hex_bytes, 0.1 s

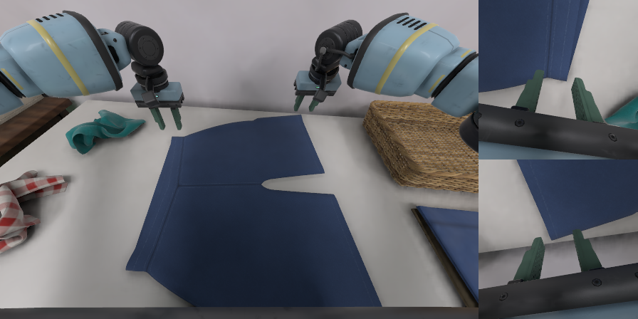R 218 321 500, 0 96 29, -100 -1 1, 40. L -207 322 406, -1 100 0, -100 -1 0, 40. Base. Head 0 50. Camera 406, 0 77 64, 100 0 0

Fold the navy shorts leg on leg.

7B881F8667FB7F07F5A1E7BE7DC84F800800800A29800800800800800
